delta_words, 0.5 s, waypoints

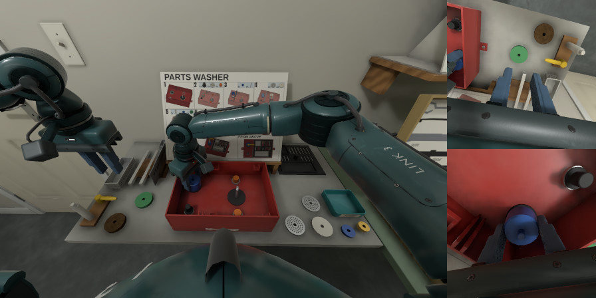R -102 417 303, -1 100 0, -51 -1 -86, 47. L -274 275 237, 0 100 1, -100 0 2, 29. Base. Head 0 42. Camera 478, 0 67 74, 100 0 0

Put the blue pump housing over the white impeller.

R down 13 tipaway 0 close 10 L right 0 B500500500
